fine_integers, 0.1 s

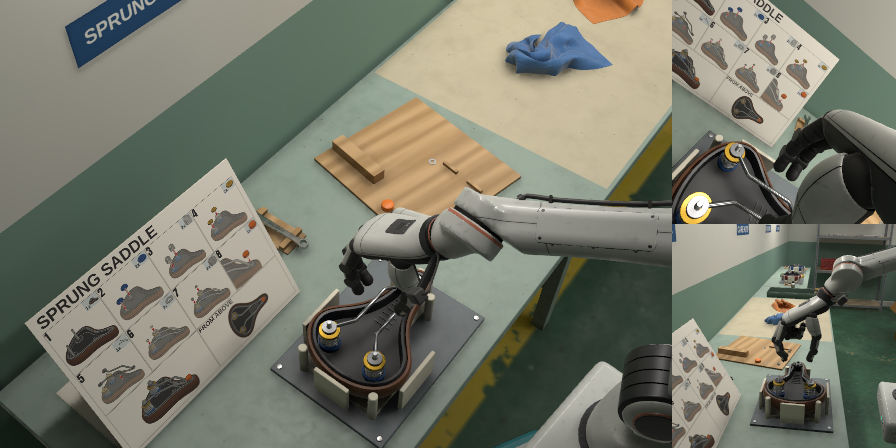R 479 164 166, -1 0 -100, 100 8 -1, 56, tips 22 28 177, 34 105 178, 9 105 178, -14 57 94, -30 55 84. Base. Camera 9 748 1256, 44 -45 -77, -72 -70 -1
47949,16400,16644,-21208,-23090,39,5616,2181,2769,17701,3397,10506,17792,923,10523,17834,-1409,5702,9386,-3028,5522,8437,0,0,0

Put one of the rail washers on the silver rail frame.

48029,16391,17302,-21191,-23090,82,5620,2186,2780,17703,3396,10428,17809,919,10449,17829,-1415,5711,9383,-2986,5513,8441,-21,2,0
